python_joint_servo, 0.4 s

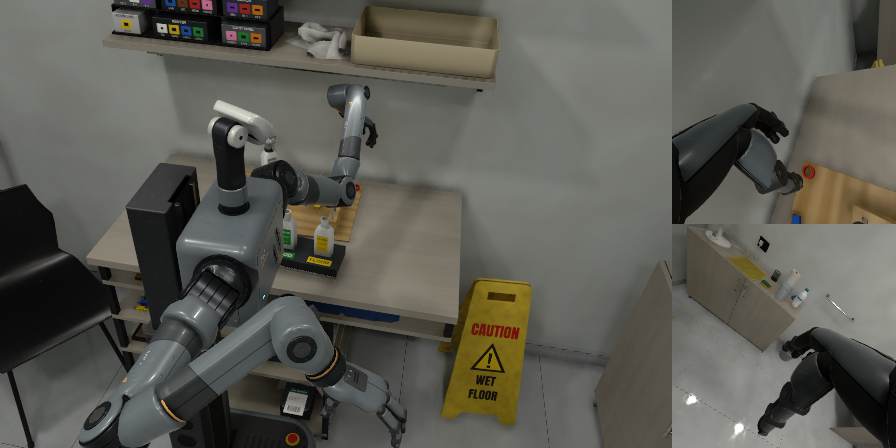R joints -32 78 67 135 92 -89 28, 390 -409 1210, 0 0 -100, 100 0 0, 96, tips 17 -13 122, 29 106 123, 6 107 125, -18 107 121. L joints 33 44 80 81 -7 -101 -36, 245 787 1041, -4 -5 -100, -70 -72 7, 61, tips 17 -8 124, 27 -85 125, 6 -85 125, -13 -40 67. Torso joints 679. Base. Camera 411 -986 2051, -11 79 -61, 99 16 4
right.servo_j([-0.558, 1.362, 1.166, 2.357, 1.611, -1.545, 0.494])
right.gripper.move(0.096)
right.move_thumb(0.017, -0.013, 0.122)
right.move_index(0.029, 0.106, 0.123)
right.move_middle(0.006, 0.107, 0.125)
right.move_ring(-0.018, 0.107, 0.121)
left.servo_j([0.574, 0.768, 1.402, 1.407, -0.121, -1.770, -0.621])
left.gripper.move(0.061)
left.move_thumb(0.017, -0.008, 0.124)
left.move_index(0.027, -0.085, 0.125)
left.move_middle(0.006, -0.085, 0.125)
left.move_ring(-0.013, -0.040, 0.067)
torso.move(0.679)
base.move(0.000, 0.000, 0.000)

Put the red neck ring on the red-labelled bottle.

right.servo_j([-0.558, 1.363, 1.166, 2.358, 1.610, -1.545, 0.495])
left.servo_j([0.455, 0.829, 1.510, 1.188, 0.110, -1.678, -0.923])
base.move(0.000, 0.000, -0.001)
